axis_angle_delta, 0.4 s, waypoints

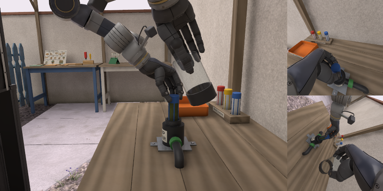R 456 -204 1117, 45 0 -89, 8 100 4, 46, tips 15 18 124, 22 79 126, 4 79 125, -12 73 121, -28 74 109. L 456 -3 1004, 30 -36 -88, -76 -65 0, 26, tips 15 -27 124, 21 -67 126, 4 -68 125, -12 -62 122, -28 -64 109. Base. Camera 371 -661 1156, -1 98 -22, 100 0 -2

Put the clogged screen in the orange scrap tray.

right position: 0.0 0.0 0.0; gripper: 3.1; thumb: 0.2 3.0 -0.8; index: -0.2 -1.8 -0.4; middle: 0.0 -1.1 -0.3; ring: 0.0 0.0 0.0; little: 0.0 0.0 0.0
left position: 0.0 0.0 2.7; gripper: 1.1; thumb: 0.2 -2.6 -0.9; index: -0.1 1.8 -0.6; middle: 0.1 1.1 -0.4; ring: 0.0 0.2 0.0; little: 0.0 0.1 0.0
base: 0.0 0.0 0.0
